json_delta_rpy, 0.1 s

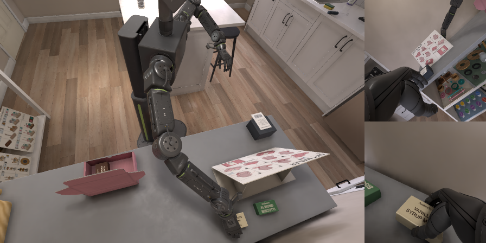R 547 -648 849, 33 17 -93, 47 -88 0, 49, tips 14 6 105, 18 68 105, 4 68 105, -11 68 102, -23 67 92. L 380 204 992, 21 -27 -94, -54 77 -34, 47, tips 13 -10 105, 18 -69 105, 3 -69 105, -10 -70 102, -23 -71 92. Base. Camera 265 -731 1689, -7 55 -84, 97 22 7

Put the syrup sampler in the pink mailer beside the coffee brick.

{"right": {"position": {"x": -16.5, "y": -0.8, "z": 12.4}, "rotation": {"roll": 0.2, "pitch": 0.0, "yaw": 2.3}, "grip": 0.43, "thumb": {"thumb_x": -0.9, "thumb_y": -0.2, "thumb_z": -0.1}}}
